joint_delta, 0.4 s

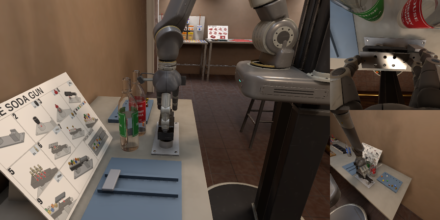R joints -12 24 11 133 -20 29 110, 416 145 116, 0 -2 -100, 12 -99 1, 126, tips 0 -76 176, 30 98 175, 0 73 179, -30 95 176. Torso joints 762. Base. Camera 298 879 451, 15 -91 -39, -98 -17 2

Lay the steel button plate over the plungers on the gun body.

R493512494500499485510485t500522502i500500500m500468501r500500500 B500500500
